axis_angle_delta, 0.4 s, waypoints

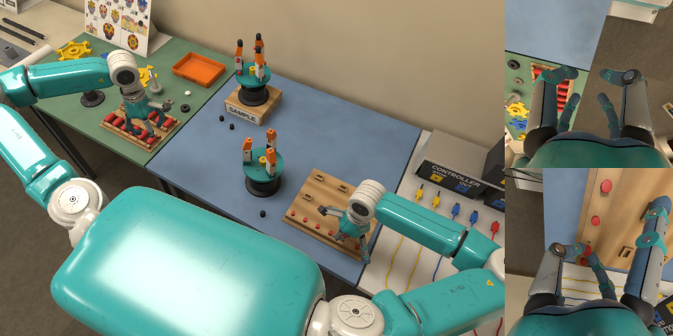R 354 -250 64, 0 1 -100, 80 -60 0, 7, tips 0 -16 123, 92 0 113, 0 5 123, -88 0 115. L 367 387 224, 0 0 -100, -60 -80 0, 44, tips 0 29 123, 29 0 123, 0 -29 123, -29 0 123. Base. Camera -81 -173 932, 51 25 -82, 41 -91 -2

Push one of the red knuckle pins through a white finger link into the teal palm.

right position: -0.4 5.9 4.8; rotation: 0.60 -0.74 -0.30 9.3; gripper: 0.0; thumb: 0.0 1.0 -0.5; index: -0.8 0.0 0.6; middle: 0.0 -1.4 -0.8; ring: 0.4 0.0 0.3
left position: 0.0 0.0 0.0; gripper: 4.4; thumb: 0.0 0.0 0.0; index: 0.0 0.0 0.0; middle: 0.0 0.0 0.0; ring: 0.0 0.0 0.0
base: 0.0 0.0 0.0
